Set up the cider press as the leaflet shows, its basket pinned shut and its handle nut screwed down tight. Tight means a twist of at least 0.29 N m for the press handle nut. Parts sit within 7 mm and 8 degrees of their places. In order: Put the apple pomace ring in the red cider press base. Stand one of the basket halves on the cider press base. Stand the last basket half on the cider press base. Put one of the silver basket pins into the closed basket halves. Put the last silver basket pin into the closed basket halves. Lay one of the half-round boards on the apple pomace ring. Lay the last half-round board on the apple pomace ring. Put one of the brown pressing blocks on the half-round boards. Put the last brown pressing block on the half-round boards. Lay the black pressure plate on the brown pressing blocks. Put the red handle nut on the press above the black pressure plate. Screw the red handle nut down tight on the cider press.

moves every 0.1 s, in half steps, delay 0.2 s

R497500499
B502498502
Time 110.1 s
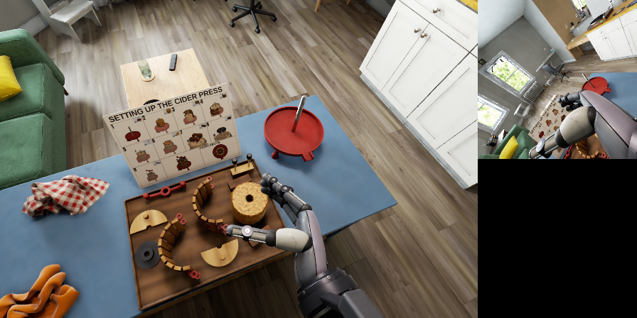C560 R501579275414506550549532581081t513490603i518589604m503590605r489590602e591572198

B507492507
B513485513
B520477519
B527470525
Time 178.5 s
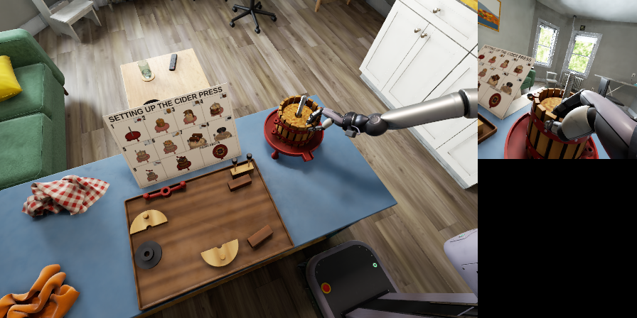C560 R559669376433574494460472587004t514529604i517547605m504544604r490545601e662609348

hold
R495502499500496500500
hold
hold
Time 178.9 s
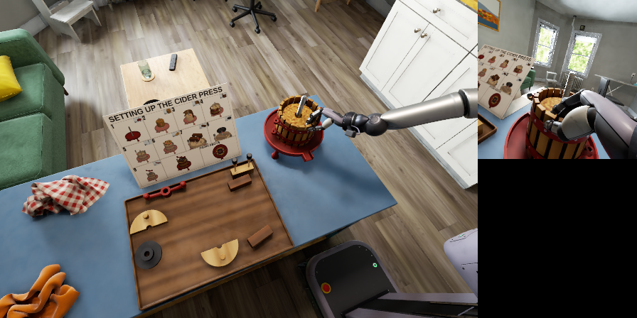C560 R559669376433574493459472587004t514529604i518547605m504544604r490545601e662609348

hold
hold
Rt500514495i499491496m500498499r500499499
Rt500499500i500499500m500499500r500499500
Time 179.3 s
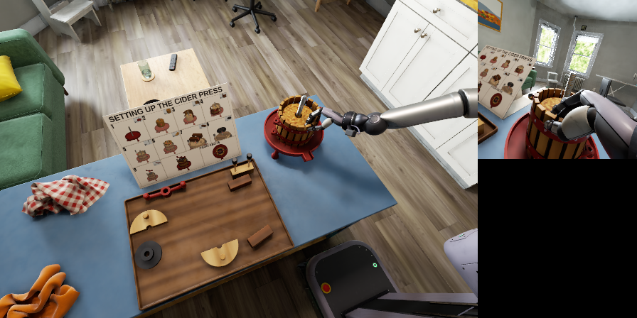C560 R559669376433574493459472587004t514529604i518547605m504544604r490545601e662610348

Rt500498500i500501500m500502500r500502500
Rt500498500i500502500m500503500r500503500
Rt500497500i500504500m500504500r500504500
Rt499493500i500508500m500511500r500511501
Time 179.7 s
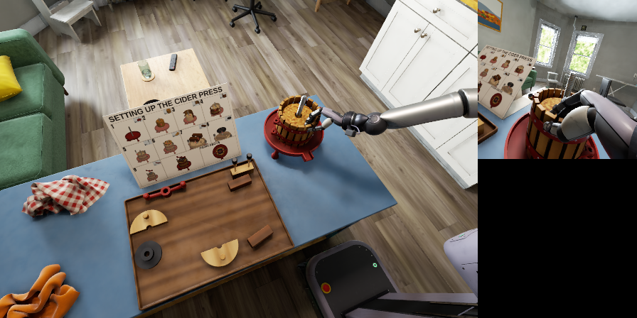C560 R558670376434574493459472587009t514526604i518549605m504546605r490545600e662610348

Rt499493500i500509500m500511500r500511502
Rt499496500i500506500r499512503
Rr499513503
Ri499501500r498515503
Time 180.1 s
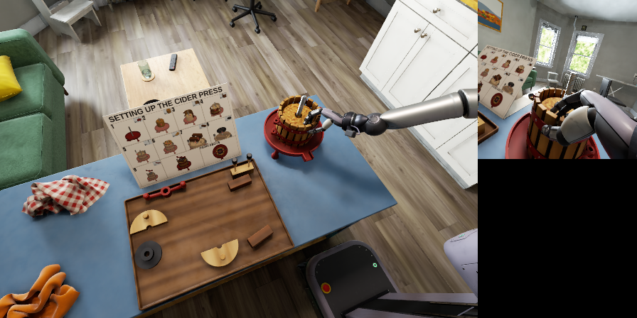C560 R558670376434574493459472586025t513520604i518558605m504557605r491551600e662610348

Rr498515502
hold
hold
hold
